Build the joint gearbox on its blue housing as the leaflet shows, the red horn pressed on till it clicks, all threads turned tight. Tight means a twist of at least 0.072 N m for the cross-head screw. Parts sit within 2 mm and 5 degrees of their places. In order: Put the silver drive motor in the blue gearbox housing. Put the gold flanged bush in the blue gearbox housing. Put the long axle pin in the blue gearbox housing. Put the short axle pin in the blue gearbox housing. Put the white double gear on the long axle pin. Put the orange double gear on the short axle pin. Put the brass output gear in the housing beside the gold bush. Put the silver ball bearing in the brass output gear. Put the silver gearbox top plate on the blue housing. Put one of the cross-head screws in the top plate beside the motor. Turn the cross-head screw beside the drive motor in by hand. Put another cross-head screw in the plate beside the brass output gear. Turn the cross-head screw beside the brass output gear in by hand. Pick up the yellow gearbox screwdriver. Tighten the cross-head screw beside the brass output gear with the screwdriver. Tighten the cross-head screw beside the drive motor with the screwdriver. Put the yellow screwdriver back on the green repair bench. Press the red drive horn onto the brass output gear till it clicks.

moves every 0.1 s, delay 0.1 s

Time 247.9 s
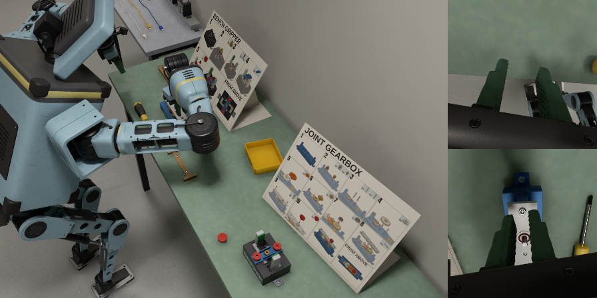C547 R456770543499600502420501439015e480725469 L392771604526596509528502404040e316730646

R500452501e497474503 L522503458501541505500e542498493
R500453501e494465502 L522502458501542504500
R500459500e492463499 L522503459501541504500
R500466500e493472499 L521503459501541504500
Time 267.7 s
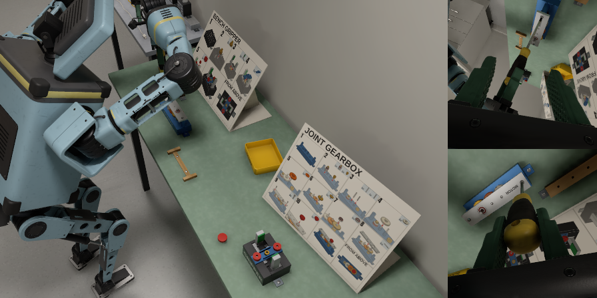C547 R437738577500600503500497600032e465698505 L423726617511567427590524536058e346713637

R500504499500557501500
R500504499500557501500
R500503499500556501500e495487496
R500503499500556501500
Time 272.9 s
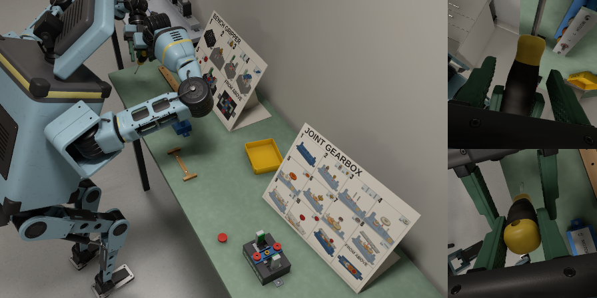C547 R420736583462582542590524535032e475712494 L418743581512564424591524535058e338721642

hold
L501500500500500500460
L501500500500500500460
L500500500500500500460
L500500500500500500460
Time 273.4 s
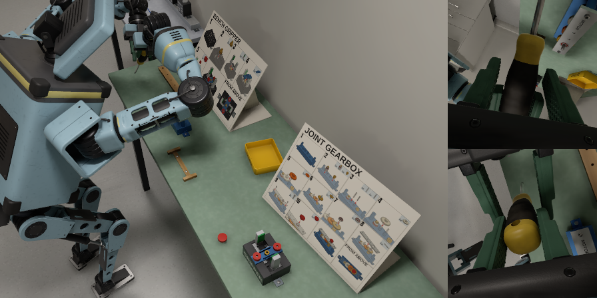C547 R420736583462582542590524535032e475712494 L419743581512564424591524535041e339721642

hold
hold
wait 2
R500500500500500500525
hold
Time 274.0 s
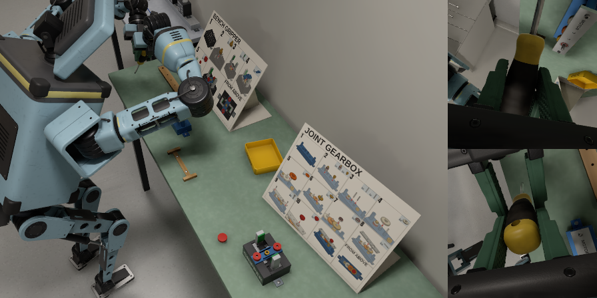C547 R420736583462582542590524535032e475712494 L419743581512564424591524535032e339721642

hold
hold
hold
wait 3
R506487493
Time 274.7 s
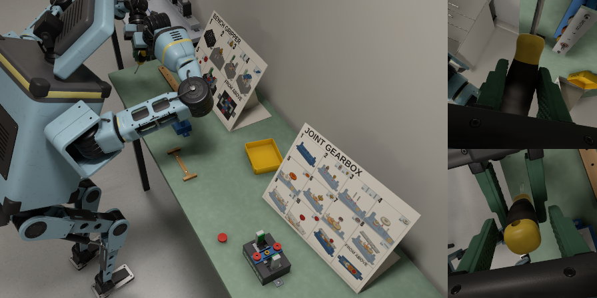C547 R420736583462582542590524535057e475712494 L419743581512564424591524535032e339721642

R513476486500501500500
R523477482498510497500
R533487481494520495500
R540500480491530492500
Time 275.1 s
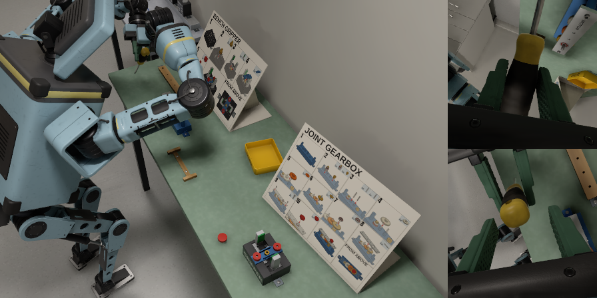C547 R427728577468584544594522526057e475708488 L419743581512564424591524535032e339721642

R545511480489537490500
R547517480488540489500e494478485
R545520480489539489500e494482492
R533522484491529492500
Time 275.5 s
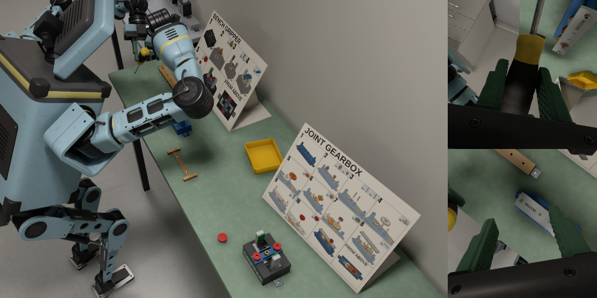C547 R447733569503593537595509470057e474700479 L419743581512564424591524535032e339721642

R520523489494518495500
R510516495497509497500
hold
hold
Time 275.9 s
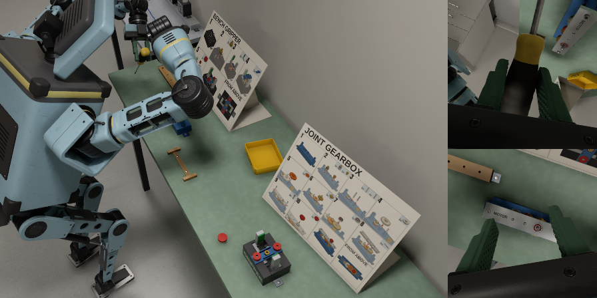C547 R454741565517594528585500448057e474699479 L419743582512564424591524535032e339721642

R499500500
B500501499
B498504492
B496509478
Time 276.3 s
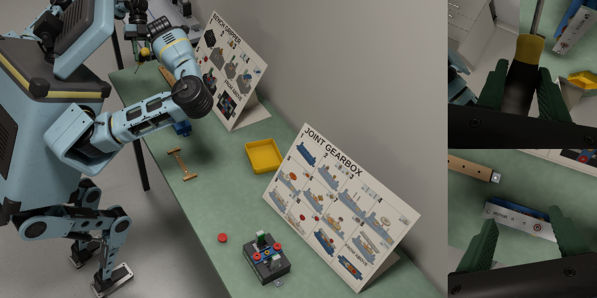C547 R454741565517594528585500448057e474699479 L419743581512564424591524535032e339721642

B493515462
B491521448
B489526438
L499500501 B488528432
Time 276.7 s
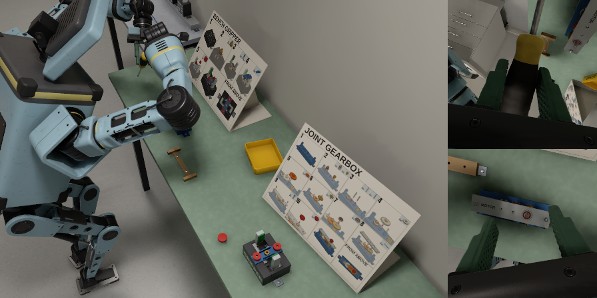C547 R454741553520594526578500438057e464699468 L421743574502564423594524523032e347721644

B488529429
B488528431
B489526437
B491522446
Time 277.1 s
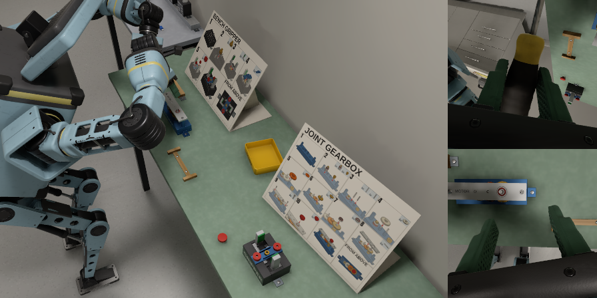C547 R449741535525594521564500423057e442699449 L421743563486564425597524503032e364721646

B493517459
B495511473
hold
hold
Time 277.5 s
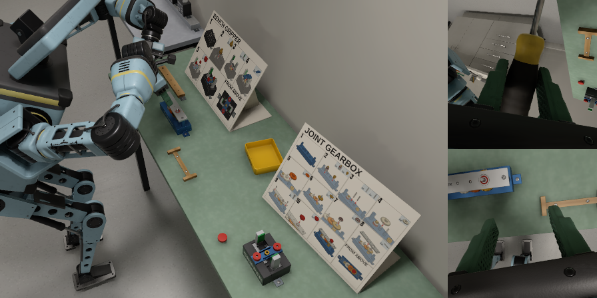C547 R445741526528594518555500416057e427699440 L421743557478564427597524492032e374721645

hold
hold
hold
hold
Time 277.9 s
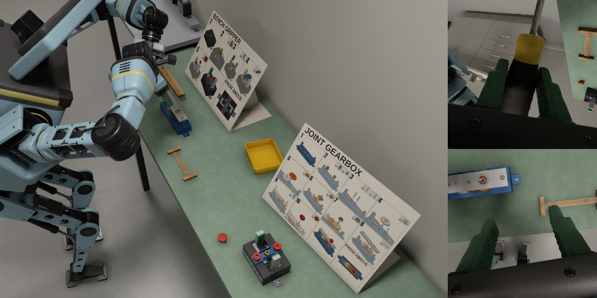C547 R446741526527594518555500417057e427699440 L421743557478564426597524493032e374721645

hold
hold
R509507480500508500488 L497505501501513488500
R518513460500515499500 L495510503502526476500
R522517449500519499500 L495512502503531472500
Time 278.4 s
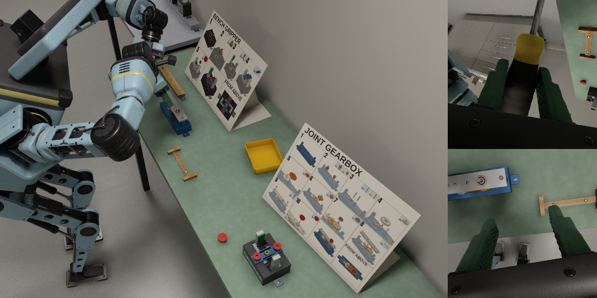C547 R447742523528594517551500414053e426700438 L420744557478566428597517486032e375721645

R522518448500520499500 L495511502503532473500
R522517449500520499500e486513467 L495511504503532474500
R522517449499519499500e485512470 L495512504503533474500
R522517449499519499500e485512473 L495511503503534474500
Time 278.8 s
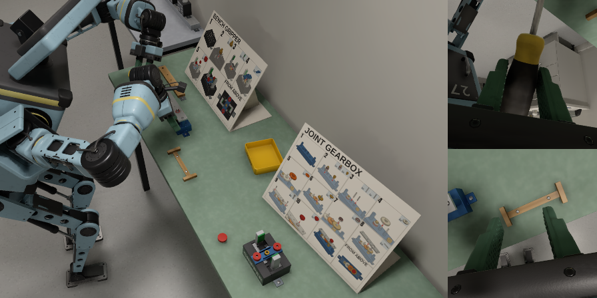C547 R457749501533594508524500403045e421706423 L418749558477578442580482442032e377722642

R522518449500520499500 L496511503503534475500
R522517448500520499500 L496510503503534476500
R521517448499520499500 L496511503503535478500
R521517449499520499500 L496511504504536479500
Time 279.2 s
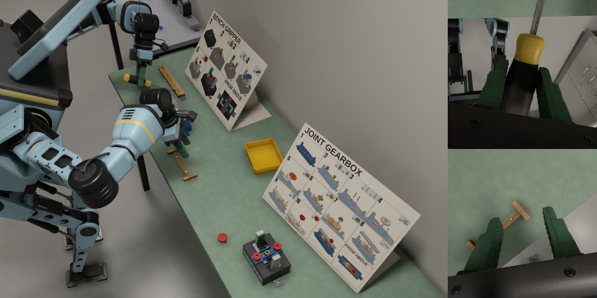C547 R467757479535594498495500400045e415713411 L416753560482589457530463412032e379724641

R521518449500520499500e487509485 L496511504505537480500
R521517449500519499500 L497510503506537481500e503498496
R521516449499519498500 L496511503507538483500e503497496
R521518449499520499500 L496514503508538484500
